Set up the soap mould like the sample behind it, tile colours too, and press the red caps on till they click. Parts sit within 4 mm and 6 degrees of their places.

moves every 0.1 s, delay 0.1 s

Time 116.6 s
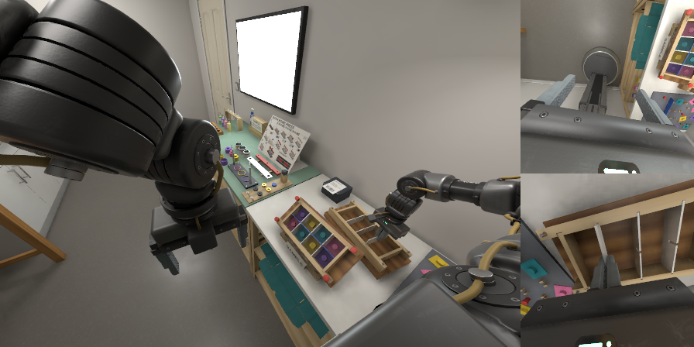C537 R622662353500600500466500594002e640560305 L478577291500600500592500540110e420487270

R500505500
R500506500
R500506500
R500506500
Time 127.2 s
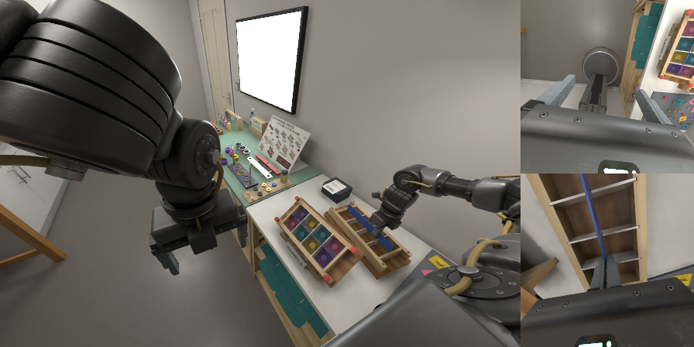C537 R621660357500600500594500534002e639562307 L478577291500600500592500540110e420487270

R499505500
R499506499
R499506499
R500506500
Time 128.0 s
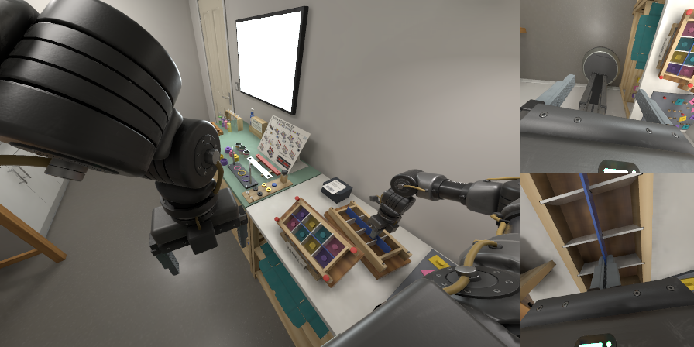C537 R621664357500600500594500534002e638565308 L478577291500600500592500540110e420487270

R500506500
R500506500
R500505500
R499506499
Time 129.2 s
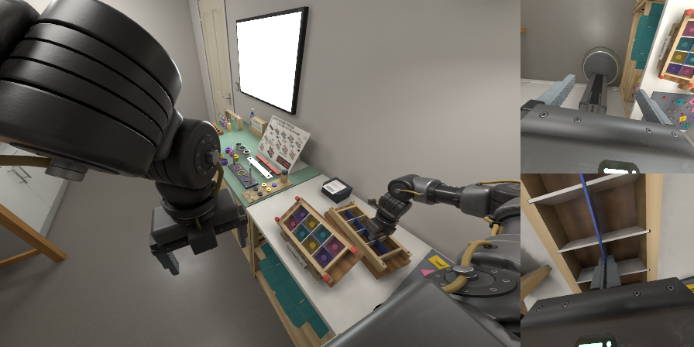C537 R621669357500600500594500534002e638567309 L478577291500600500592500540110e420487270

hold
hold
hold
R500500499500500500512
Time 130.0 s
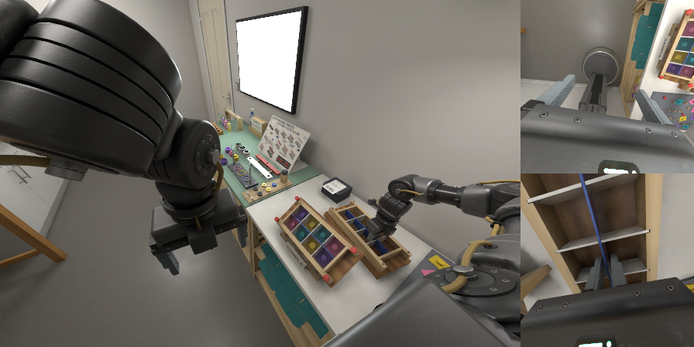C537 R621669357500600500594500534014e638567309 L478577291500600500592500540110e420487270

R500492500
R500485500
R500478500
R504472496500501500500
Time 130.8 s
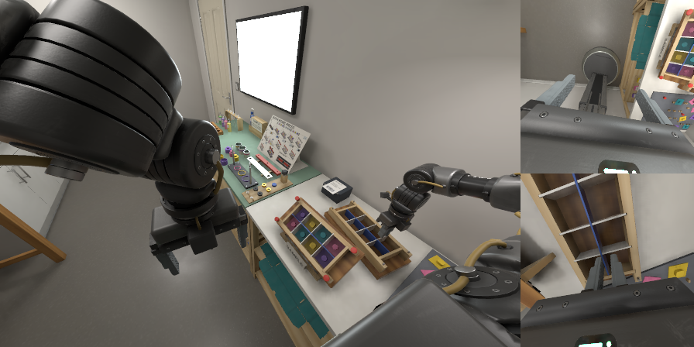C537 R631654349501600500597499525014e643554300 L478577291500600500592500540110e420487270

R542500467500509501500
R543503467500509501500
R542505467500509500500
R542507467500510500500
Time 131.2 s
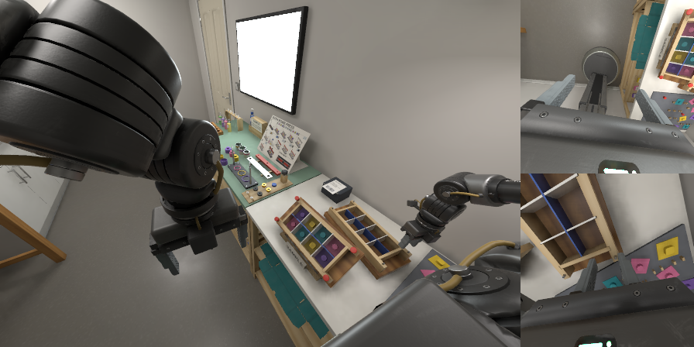C537 R645655338500600500599500515038e646543293 L478577291500600500592500540110e420487270

R541511467500509500500
R539517469500509500500
R535523472500509500500
R528528478500508500500
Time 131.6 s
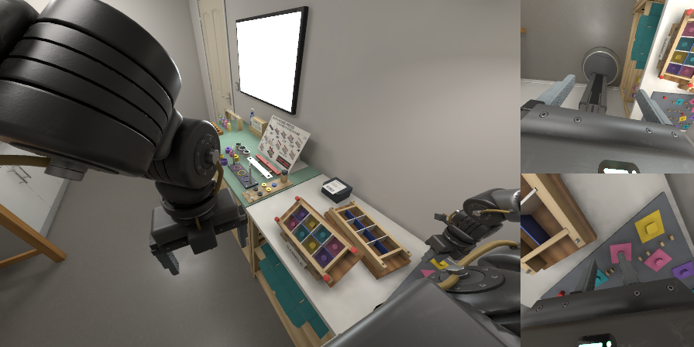C537 R661662325499600500600501501038e646542290 L478577291500600500592500540110e420487270

R517528486500506499500
R508524494500504499500
R502518498
R500510499500501500500
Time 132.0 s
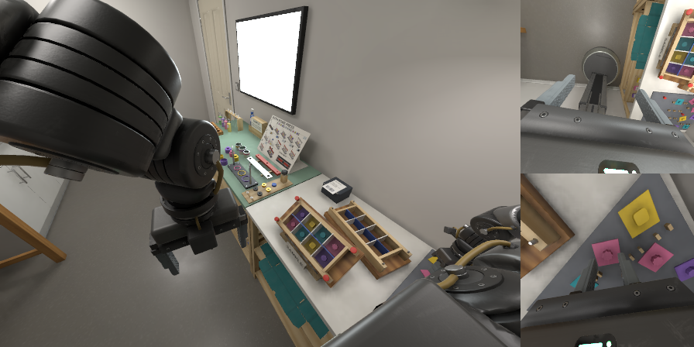C537 R664671323500600500600500496038e646548292 L478577291500600500592500540110e420487270

hold
R500500500
hold
hold
R500505499
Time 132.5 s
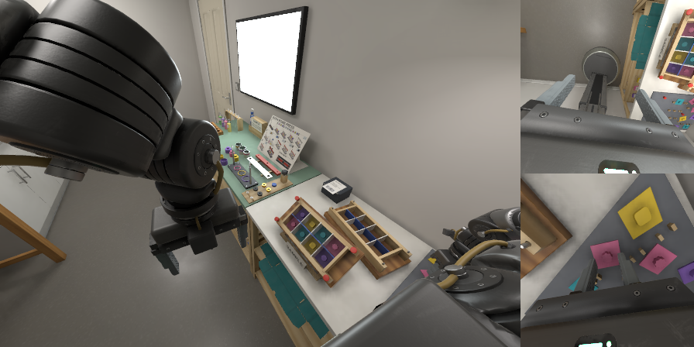C537 R665672323500600500600500496038e646549293 L478577291500600500592500540110e420487270

R499511499
R499514499
R500514500
hold
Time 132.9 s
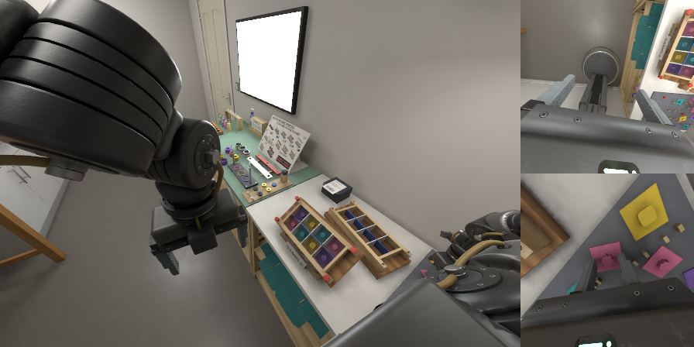C537 R664677323500600500600500496038e645552295 L478577291500600500592500540110e420487270

R499504499
R500500499
R500500499500501500462
hold
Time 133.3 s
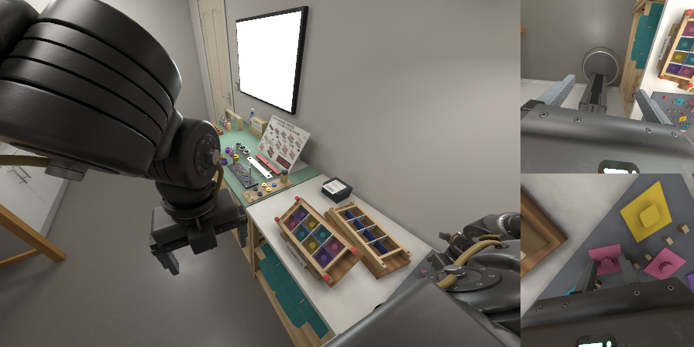C537 R665677322500600500600500495036e645553295 L478577291500600500592500540110e420487270

R500500500500500500500
hold
hold
hold
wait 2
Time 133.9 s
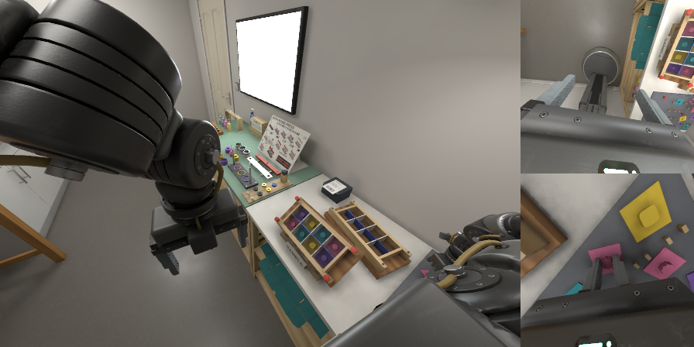C537 R664677322500600500600500496020e645553295 L478577291500600500592500540110e420487270

R500494500
R500487500
R498473502500498500500
R494462505500496500500
R487454512500495500500e503471483
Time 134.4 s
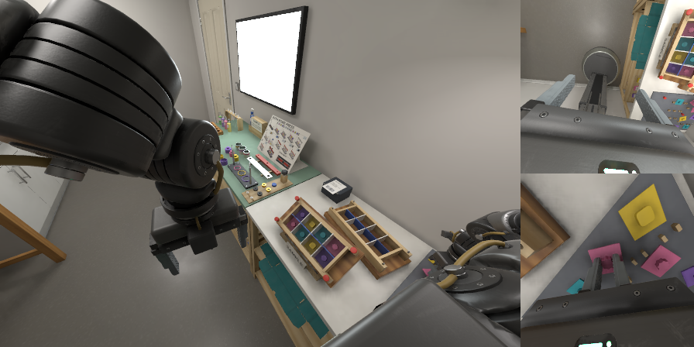C537 R664669323500600500600500498020e646546292 L478577291500600500592500540110e420487270

R479455520500495500500e502478486
R471463529500494500500
R466473535500494500500
R462483539499494501500
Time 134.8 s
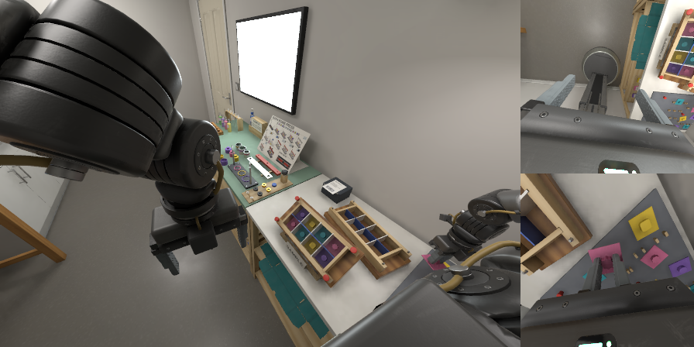C537 R656655331500600501600500504020e647540289 L478577291500600500592500540110e421487270

R461490540499494501500
R459494541500494500500
R459496541500494500500
R459497541500494500500
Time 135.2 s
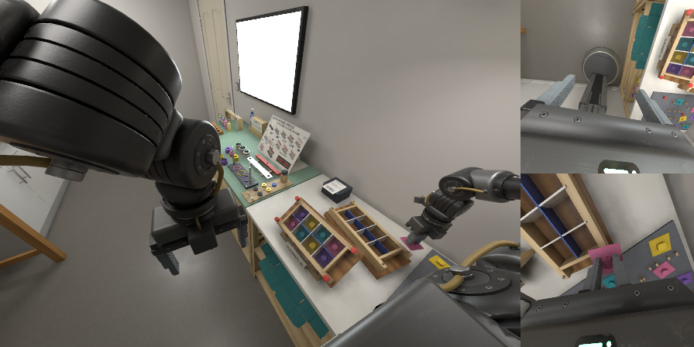C537 R639651348500600500599500513020e644548297 L478577291500600500592500540110e420487270

R459499541500494500500
R459500541500494500500
R459502541500494500500
R459504541500494500500e472533538
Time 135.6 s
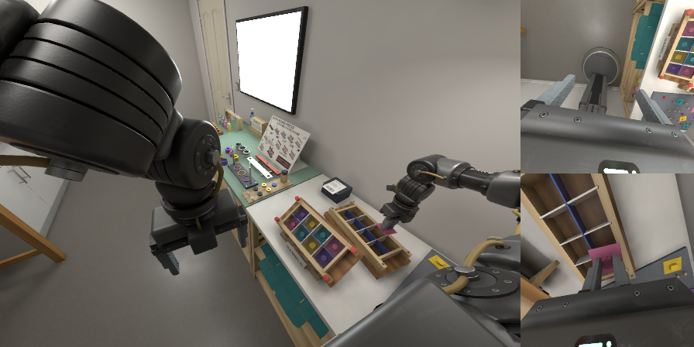C537 R626650362499600500598501520020e638563309 L478577291500600500592500540110e420487270

R459506540500494500500e468524540
R459507540501494500500e466514540
R461510538501494499500e464508539
R470513530501495499500e469504532
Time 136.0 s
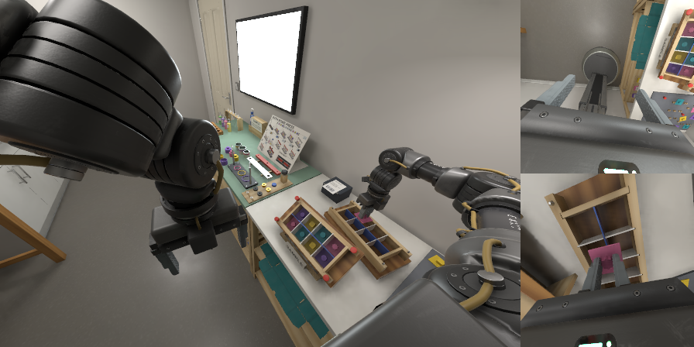C537 R608653379499600500596501529020e625570324 L478577291500600500592500540110e420487270

R479515522500496500500e475504522
R490514511e486505511
R497512503e494502505
R501507500
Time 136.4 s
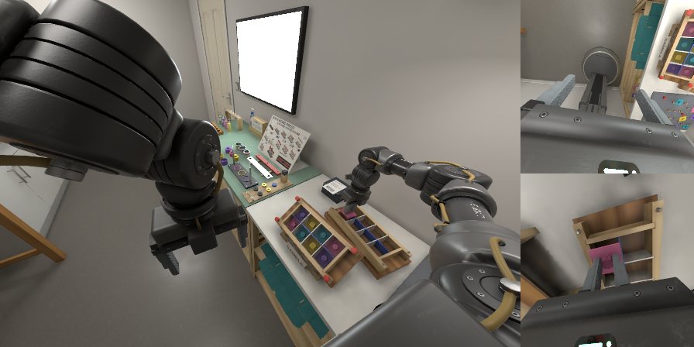C537 R603659385499600500595501532020e618572330 L478577291500600500592500540110e421487270

hold
hold
R499500499
hold
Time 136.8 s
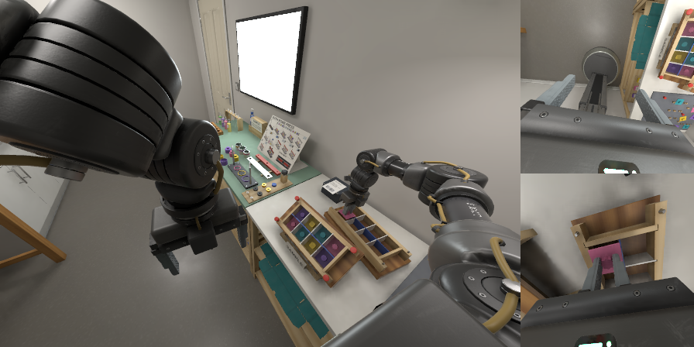C537 R603660385499600500595501532020e618571331 L478577291500600500592500540110e420487270

hold
R500501500
R500503500
R499505500
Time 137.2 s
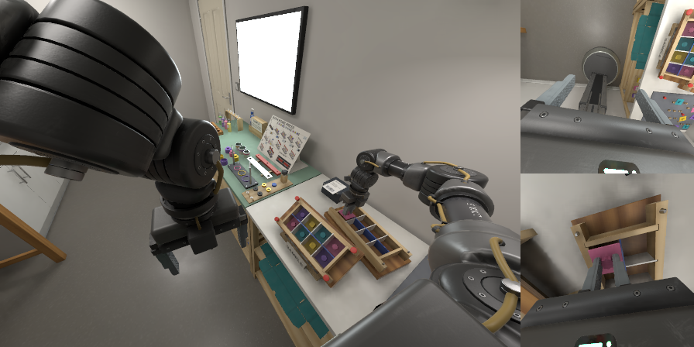C537 R603660385499600500595501532020e618572331 L478577291500600500592500540110e420487270

R499506500
R499506500
R499506500
R500506500
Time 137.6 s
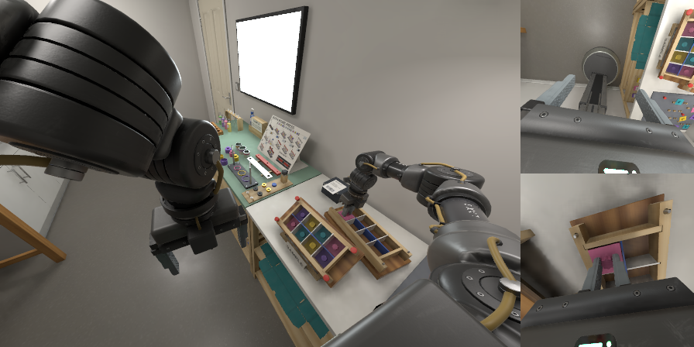C537 R602662385499600500595501532020e617573331 L478577291500600500592500540110e420487270

R500506500
R500505500
R500505500
R500505500
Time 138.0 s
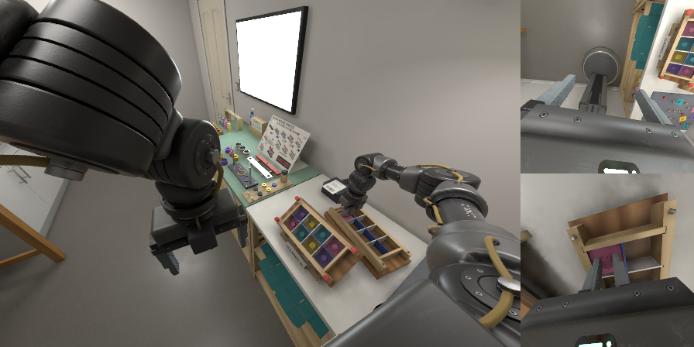C537 R602665385499600500595501532020e617574331 L478577291500600500592500540110e420487270

R500506499
R500506499
R500506499
R500506500
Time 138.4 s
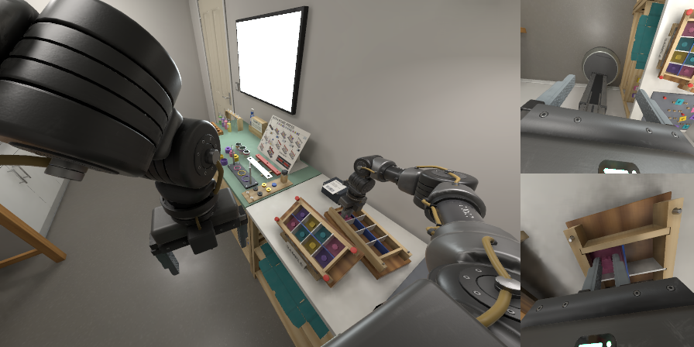C537 R603667385499600500595501532020e616575331 L478577291500600500592500540110e420487270

R500506500
R500506500
R499506500
R499505500
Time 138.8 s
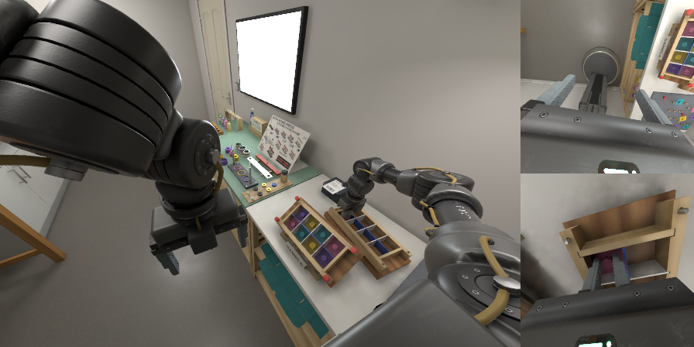C537 R603670385499600500595501532020e615576332 L478577291500600500592500540110e420487270

R500505500
R500506499
R500506499
R500505500
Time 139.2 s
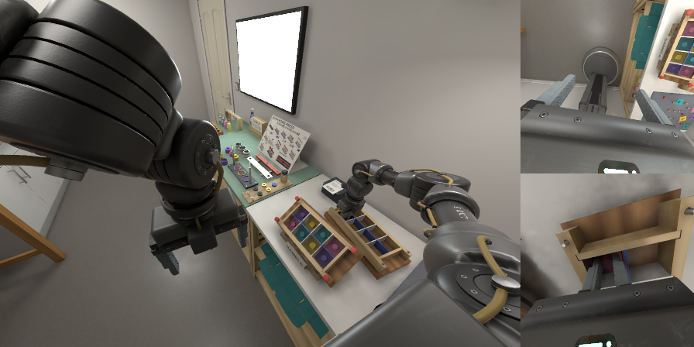C537 R602672385500600500595501532020e615577332 L478577291500600500592500540110e420487270

R500504500
R500500500
R500500500500500500500
hold
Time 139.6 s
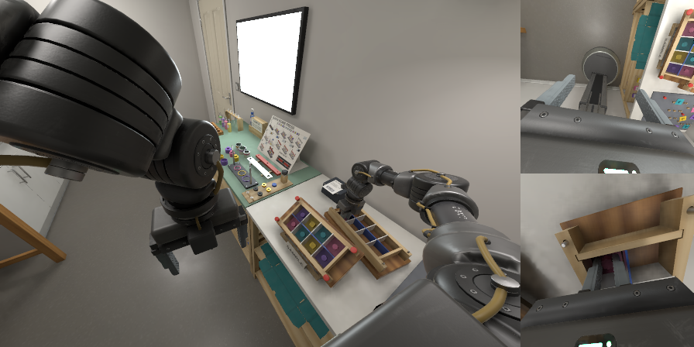C537 R602672385500600500595500532020e615577332 L478577291500600500592500540110e420487270

hold
hold
hold
R500500500500500500510
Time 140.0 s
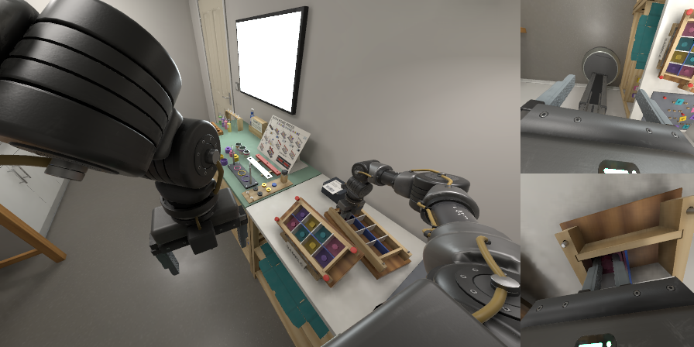C537 R602672385500600500595500532020e615578332 L478577291500600500592500540110e421487270

R500500500500500500503
hold
R500496500
R500488500
R500477500
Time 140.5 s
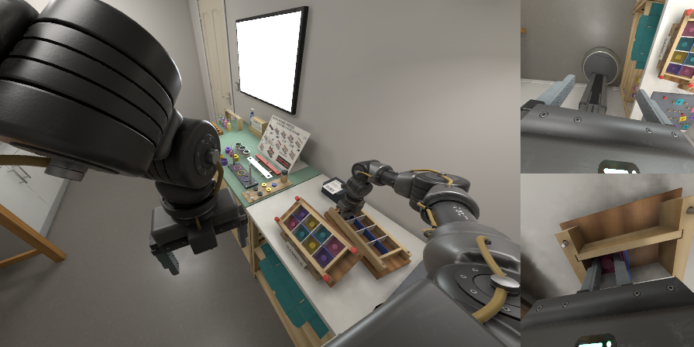C537 R602671385500600500595500532023e615577332 L478577291500600500592500540110e420487270

R500469500
R508467495
R523470485500500500515
R538479476
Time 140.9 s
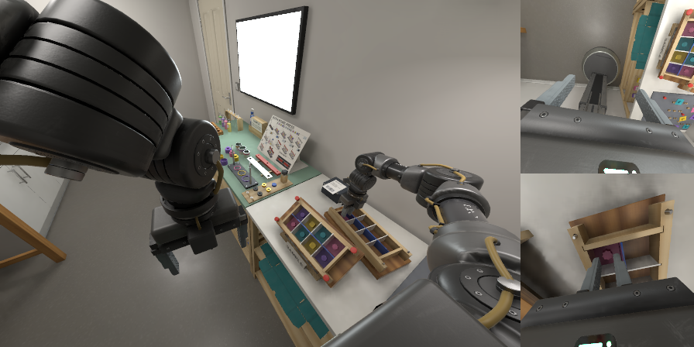C537 R604660384500600500595500532023e621571328 L478577291500600500592500540110e421487270

R547487470
R551495468
R552499467
R552501468
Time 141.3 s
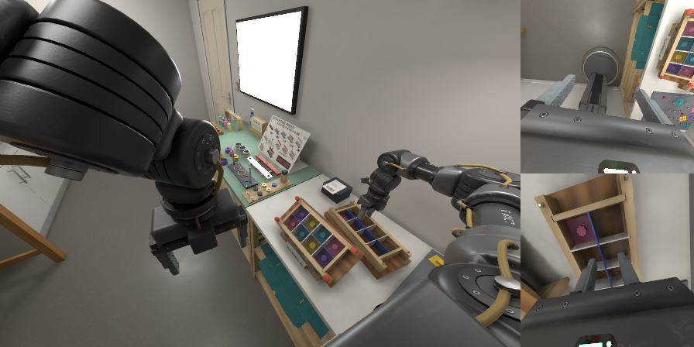C537 R622656373500600500595500532038e633565316 L478577291500600500592500540110e420487270

R552502468500499500500
R551503468
R552505467
R552507467
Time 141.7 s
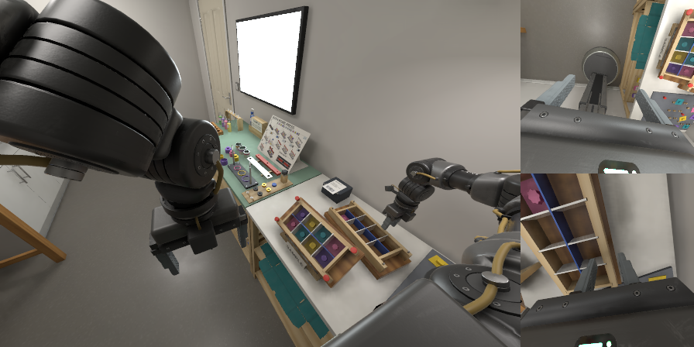C537 R644657359500600500594500533038e641560305 L478577291500600500592500540110e420487270

R552509467
R551510468
R550511469
R550513469
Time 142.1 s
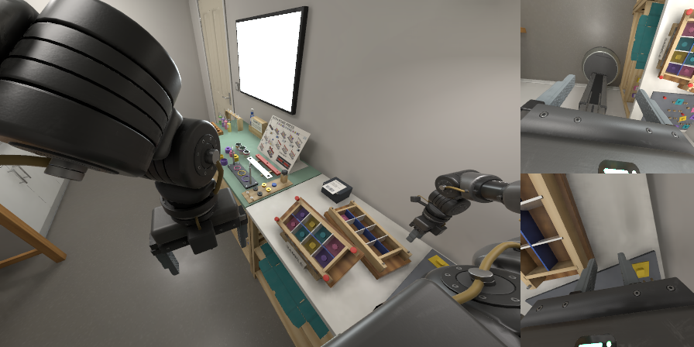C537 R662660349500600500594500533038e643556299 L478577291500600500592500540110e420487270

R549516469500499500500
R542518473
R532520480
R519518488
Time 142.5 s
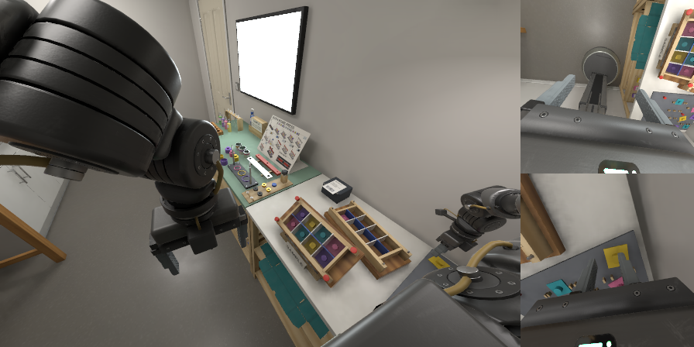C537 R680668337499600500594501534038e643559300 L478577291500600500592500540110e420487270

R508515495500500499500
R502509499
R499504500
hold
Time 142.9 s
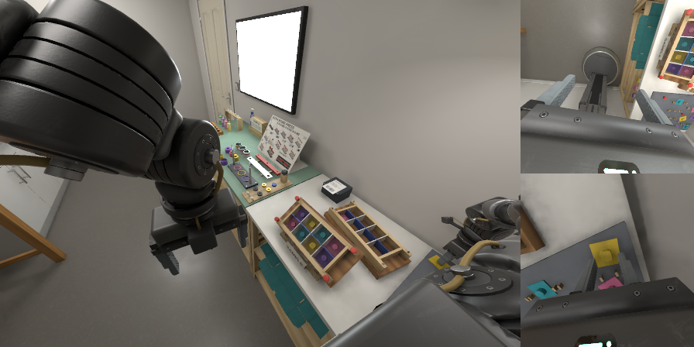C537 R683672335500600500594500534038e642563301 L478577291500600500592500540110e420487270

hold
hold
R499505501
R498510501
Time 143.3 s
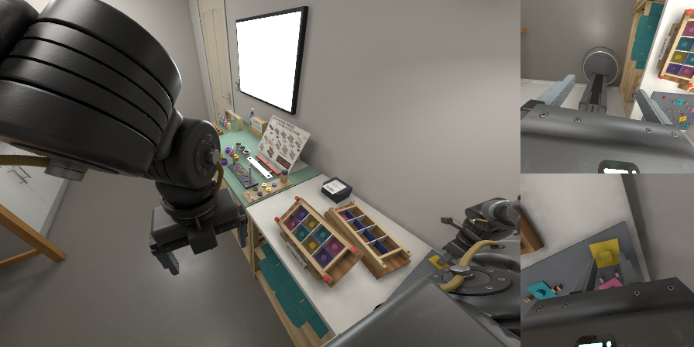C537 R682672335500600500594500534038e642563301 L478577291500600500592500540110e420487270

R498514501
R499513500
R499509500
hold
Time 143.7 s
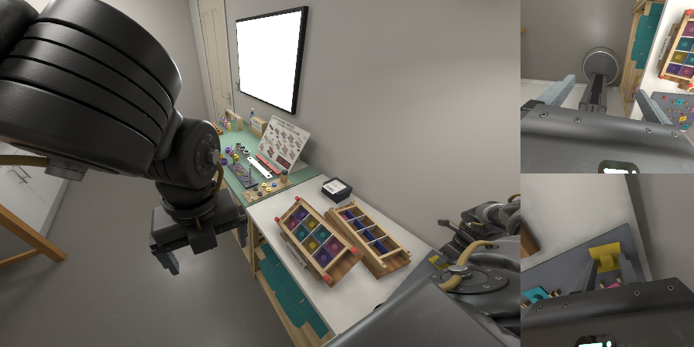C537 R682677336500600500594500534038e641567303 L478577291500600500592500540110e420487270

hold
R500500500500501500462
hold
hold
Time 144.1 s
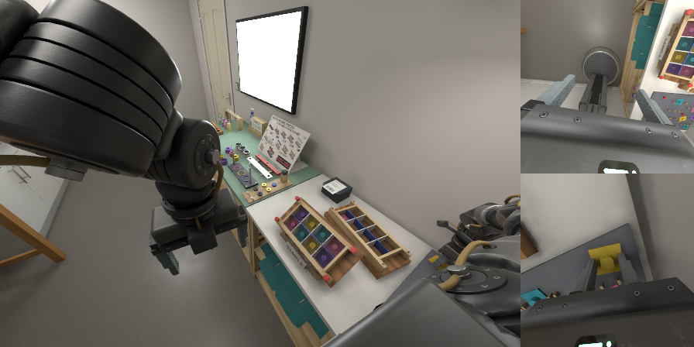C537 R682677336500600500594500533027e641567303 L478577291500600500592500540110e420487270

hold
hold
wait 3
R500495500
R498488501
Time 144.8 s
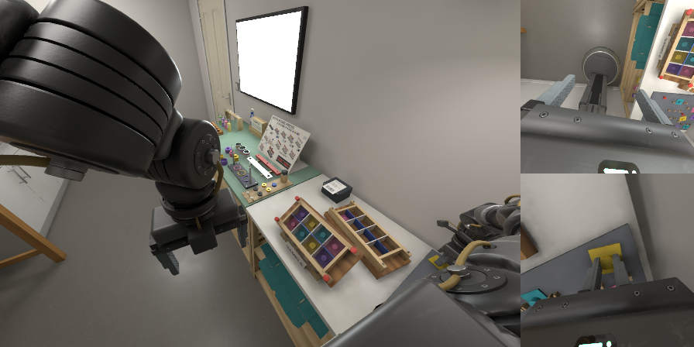C537 R682676336500600500594500533021e641567302 L478577291500600500592500540110e420487270

R491477506
R481471512
R469470520
R461473525
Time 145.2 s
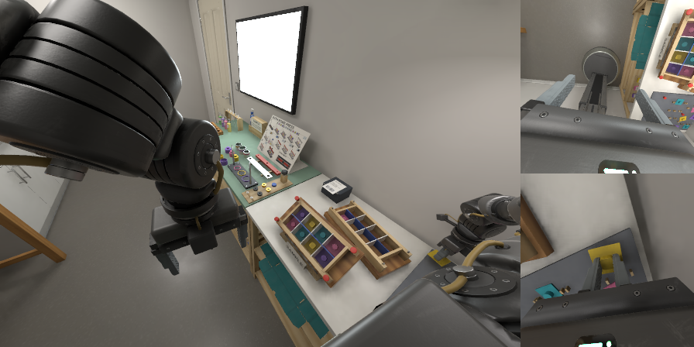C537 R674666341500600500594500533021e643559300 L478577291500600500592500540110e420487270

R456477529
R455480530
R455483530
R454485530
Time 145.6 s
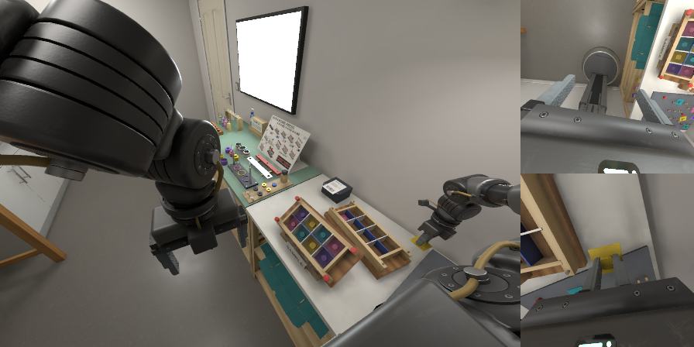C537 R657659352500600500594500533021e643557301 L478577291500600500592500540110e420487270

R453488531
R453490531
R453492532
R453494532e484509525
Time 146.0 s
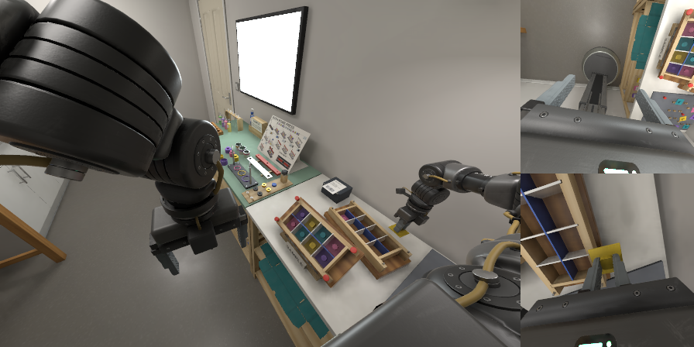C537 R642655363500600500594500533021e639561308 L478577291500600500592500540110e420487270

R453497531e480510529
R454499530
R462506524
R474512517
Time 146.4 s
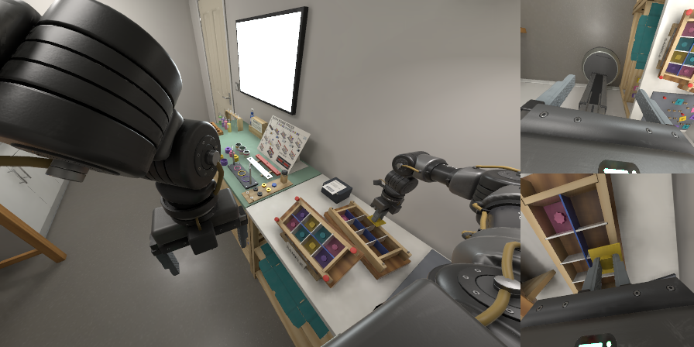C537 R624656375500600500594500533021e632566318 L478578291500600500592500540110e421487270

R487513509
R496512502
R500507499
R500502499501500500500
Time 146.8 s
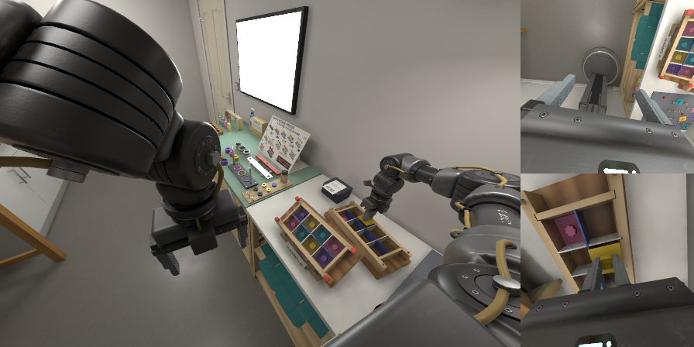C537 R621660376500600500594500533021e628568321 L478578291500600500592500540110e420487270

hold
hold
hold
R500501500
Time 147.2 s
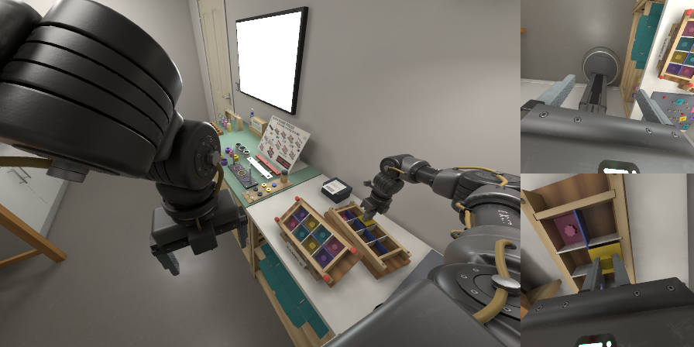C537 R622660376500600501594500533021e629568320 L478578291500600500592500540110e421487270

R500503500
R500504500
R500504500
R500504501
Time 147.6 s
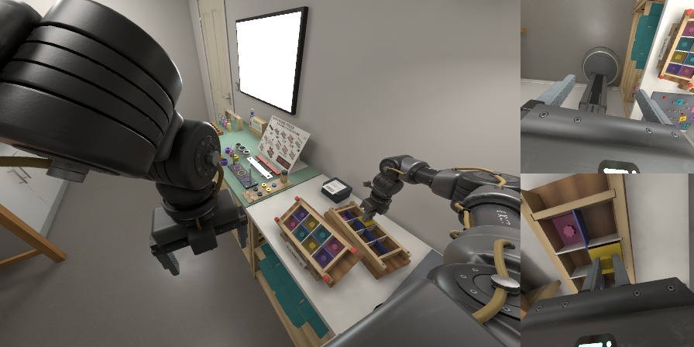C537 R622661376500600500594500533021e628569321 L478578291500600500592500540110e420487270

R499504501
R499505500
R500506499
R500506499
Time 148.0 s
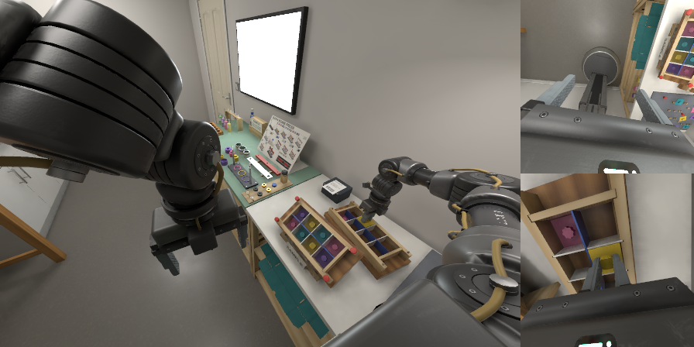C537 R622663376500600500594500533021e628570321 L478578291500600500592500540110e420487270

R500506500
R500505500
R500505500
R500506500
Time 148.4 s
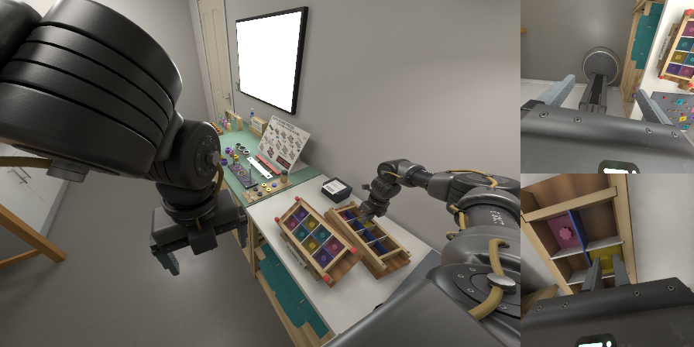C537 R622665376500600500594500533021e627571322 L478578291500600500592500540110e420487270

R500506500
R500506500
R499505500
R499506500
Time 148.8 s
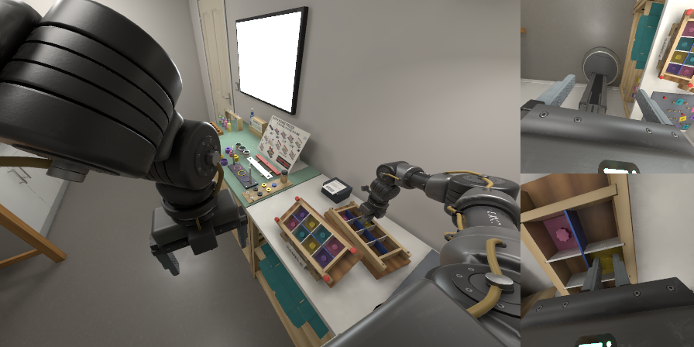C537 R622668377500600500594500533021e627572322 L478578291500600500592500540110e420487270

R500506499
R500506499
R500505500
R500505500
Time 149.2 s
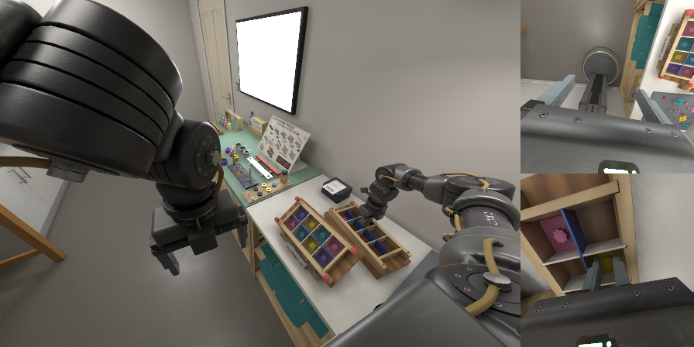C537 R621670377500600500594500533021e626573322 L478578291500600500592500540110e420487270

R500506500
R500506500
R500506500
R500504499
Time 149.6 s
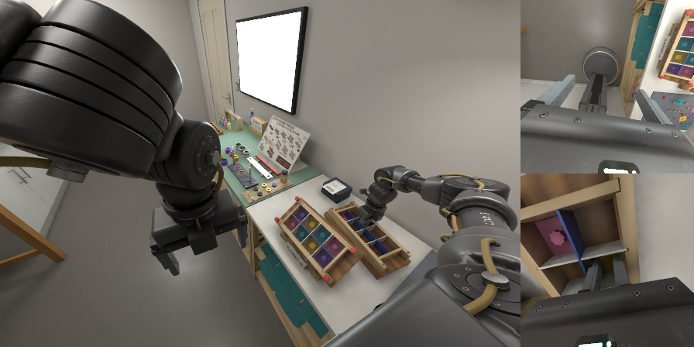C537 R622672377500600500594500533021e625574323 L478578291500600500592500540110e420487270

R500500500
hold
R500500500
hold
